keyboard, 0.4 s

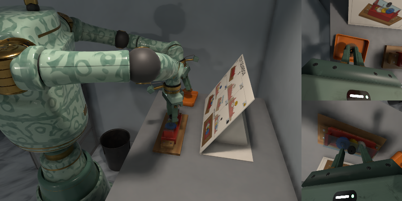R 60 531 762, -1 100 0, -29 0 96, 45. L 170 542 1035, 34 93 -13, -40 1 -92, 12. Base. Camera 623, -3 51 86, 100 6 0

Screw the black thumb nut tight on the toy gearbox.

R> a1 q48 L> x12
